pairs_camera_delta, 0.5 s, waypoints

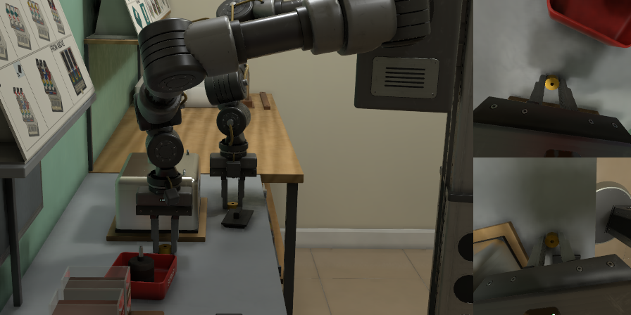R -10 111 1742, -2 97 26, 100 1 3, 25. L -146 180 1471, -2 97 26, -100 -1 -3, 26. Base. Camera 1333, 2 -97 -26

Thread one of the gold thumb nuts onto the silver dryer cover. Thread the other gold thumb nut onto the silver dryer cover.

R: position x=-9 y=-58 z=-16 rotation rx=+0.1 ry=-6.6 rz=-1.8 grip=-10 | L: position x=+1 y=-61 z=-6 rotation rx=+0.1 ry=-6.6 rz=-1.8 grip=-10 | base forward=+0 left=+0 turn_left=+0.0
